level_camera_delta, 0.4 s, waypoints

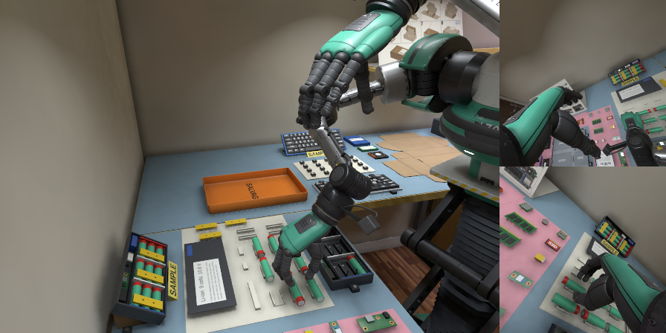R 91 477 502, 3 100 2, -97 3 -22, 26, tips 15 26 125, 23 68 126, 6 67 125, -10 41 63, -22 40 58. L 126 122 458, 0 100 0, 90 0 44, 96, tips 15 12 123, 21 -106 124, 4 -106 125, -13 -107 122, -28 -104 102. Base. Camera 531, -1 41 91, 100 3 0

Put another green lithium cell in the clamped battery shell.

R493513497499500503501t500500500i500500500r500499502l500500501 L500501500 B500500500
